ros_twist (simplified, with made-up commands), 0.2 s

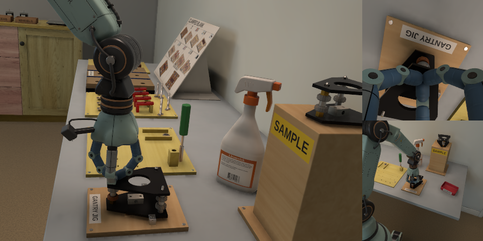R 368 -186 70, 0 0 -100, 37 93 0, 2, tips 0 -8 133, 8 4 133, -8 5 133. Base. Camera 204 -803 440, 41 84 -34, 91 -40 10

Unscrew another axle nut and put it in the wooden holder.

twist: {linear: {x: 0.000, y: 0.000, z: 0.000}, angular: {x: 0.00, y: 0.00, z: 2.09}}
gripper: {position: 0.000}
thumb: {thumb_x: 0.000, thumb_y: 0.000, thumb_z: 0.000}
index: {index_x: 0.000, index_y: 0.000, index_z: 0.000}
middle: {middle_x: 0.000, middle_y: 0.000, middle_z: 0.000}
cmd_vel: {linear: {x: 0.000, y: 0.000}, angular: {z: 0.00}}
